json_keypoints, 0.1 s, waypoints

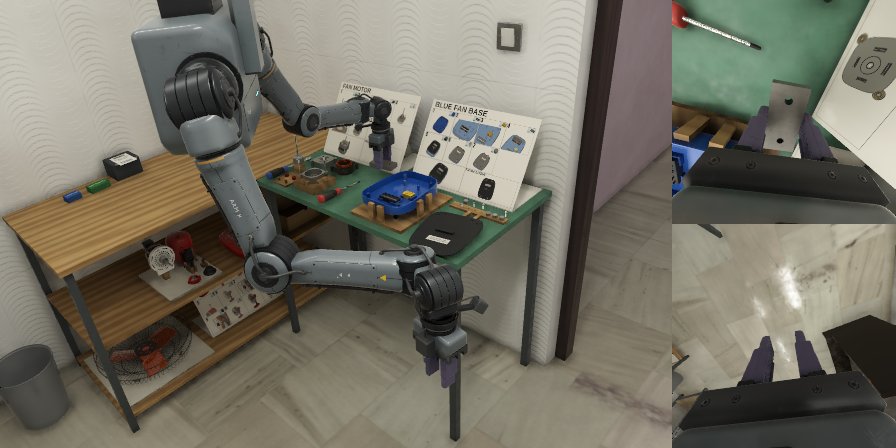R 432 -445 123, 0 0 -100, 58 -82 0, 32. L 396 645 78, 0 0 -100, 62 78 0, 44. Base. Camera 321 -1218 933, -6 86 -51, 99 0 -11
{"right": {"points": [432.1, -445.2, 243.1, 417.0, -423.8, 123.1, 447.0, -466.3, 123.0]}, "left": {"points": [396.5, 644.4, 197.7, 416.3, 669.6, 77.8, 376.6, 619.8, 77.7]}, "base": [0.0, 0.0, 0.000]}

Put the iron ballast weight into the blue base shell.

{"right": {"points": [431.2, -445.1, 242.7, 416.6, -424.0, 122.7, 446.9, -466.3, 122.8]}, "left": {"points": [415.6, 615.7, 235.4, 431.6, 636.7, 115.3, 398.1, 594.7, 115.5]}, "base": [-0.3, 0.2, 0.000]}
